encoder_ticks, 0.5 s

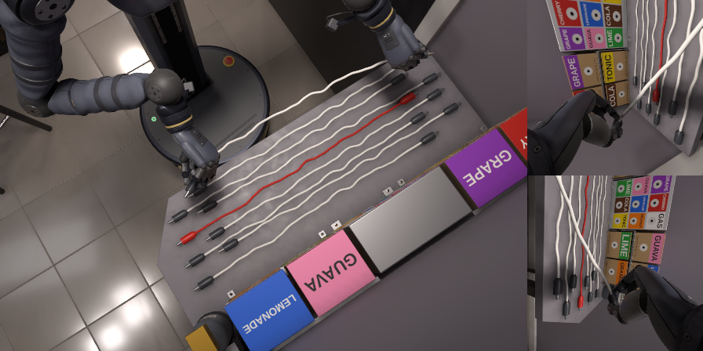R joints -8 27 -34 136 -30 -83 -7, 405 -229 151, 34 -67 -66, 88 48 -4, 5, tips 12 33 124, 16 60 124, 6 45 63, -10 42 56, -22 42 51. L joints 0 34 -13 124 -5 -72 -21, 502 344 169, 34 70 -63, -86 50 9, 4, tips 12 -34 124, 18 -60 125, 7 -45 63, -10 -43 56, -22 -42 51. Torso joints 841. Camera 638 -229 1117, -15 13 -98, 64 76 0
1961,2359,1667,3598,1712,1109,1967,5,12,33,124,16,60,124,6,45,63,-10,42,56,-22,42,51,2052,2432,1901,3457,1993,1232,1807,4,12,-34,124,18,-60,125,7,-45,63,-10,-43,56,-22,-42,51,841

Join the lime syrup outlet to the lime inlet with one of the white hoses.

2208,2358,1689,3531,2000,1042,1720,0,17,52,117,19,42,118,6,45,63,-10,43,56,-21,41,51,2255,2462,1789,3388,2188,1216,1603,0,18,-58,115,20,-37,115,7,-45,63,-10,-43,56,-22,-42,51,841
